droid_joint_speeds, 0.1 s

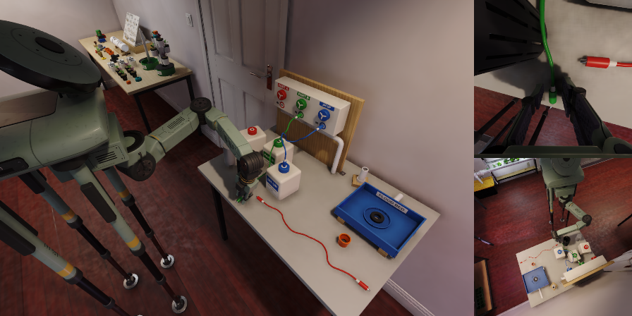R joints -29 98 96 117 81 94 -105, 585 -159 24, -10 21 -97, 30 -93 -23, 33. Torso joints 614. Base. Camera 316 -769 864, 29 68 -67, 89 -45 -7

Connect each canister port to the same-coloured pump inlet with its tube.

[0.00, 0.00, 0.00, 0.00, 0.00, 0.00, 0.00, 1.00, 0.000, 0.000, 0.000, 0.00]
